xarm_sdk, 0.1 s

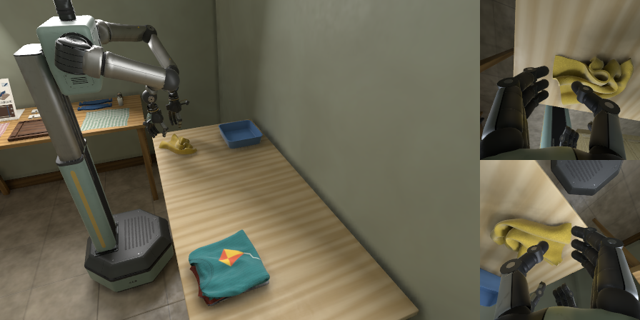R 326 76 108, 7 5 -100, -79 61 -2, 36, tips 0 -28 145, 23 26 147, 0 26 147, -23 26 147. L 445 174 107, 0 -6 -100, 23 -97 6, 36, tips 0 28 145, 23 -26 147, 0 -26 147, -23 -26 147. Base. Camera 291 -1400 897, 28 77 -57, 94 -34 0
right.set_servo_cartesian([326.2, 76.4, 108.1, -178.8, 4.7, -127.5])
right.set_gripper_position(246)
right.move_thumb(0.0, -28.0, 145.2)
right.move_index(23.0, 26.3, 146.7)
right.move_middle(0.0, 26.1, 147.0)
right.move_ring(-23.0, 26.1, 146.7)
left.set_servo_cartesian([444.6, 173.7, 107.1, 176.7, 1.0, 13.5])
left.set_gripper_position(246)
left.move_thumb(0.0, 28.0, 145.0)
left.move_index(23.0, -26.2, 147.1)
left.move_middle(0.0, -26.2, 146.7)
left.move_ring(-23.0, -26.3, 146.9)
base.move(0.0, 0.0, 0.0)

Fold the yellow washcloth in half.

right.set_servo_cartesian([327.4, 92.2, 96.3, -179.5, 4.4, -130.5])
right.set_gripper_position(226)
right.move_thumb(0.0, -26.0, 145.2)
right.move_index(23.0, 25.9, 146.8)
right.move_middle(0.0, 24.8, 147.0)
right.move_ring(-23.0, 24.8, 146.8)
left.set_servo_cartesian([450.3, 176.2, 95.2, 177.4, 1.8, 6.5])
left.set_gripper_position(237)
left.move_thumb(0.0, 27.9, 145.0)
left.move_index(23.0, -25.9, 147.1)
left.move_middle(0.0, -26.0, 146.7)
left.move_ring(-23.0, -25.3, 146.9)
base.move(0.0, 0.1, 0.0)
